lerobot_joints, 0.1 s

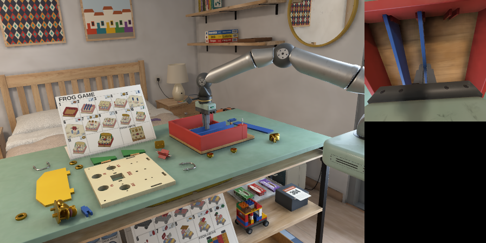R joints -29 63 16 51 -16 68 -50, 606 409 67, 0 0 -100, 100 4 0, 7. Torso joints 502. Base. Camera -511 1092 502, 86 -42 -29, -46 -88 -7
{"j1.pos": -29.0, "j2.pos": 63.0, "j3.pos": 16.3, "j4.pos": 51.0, "j5.pos": -15.7, "j6.pos": 68.0, "j7.pos": -49.6, "grip.pos": 6, "t1.pos": 502.4, "forward.pos": 0.0, "left.pos": 0.0, "turn_left.pos": 0.0}

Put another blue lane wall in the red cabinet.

{"j1.pos": -29.1, "j2.pos": 63.1, "j3.pos": 16.3, "j4.pos": 51.0, "j5.pos": -15.7, "j6.pos": 67.9, "j7.pos": -49.6, "grip.pos": 27, "t1.pos": 502.3, "forward.pos": 0.0, "left.pos": 0.2, "turn_left.pos": 0.0}
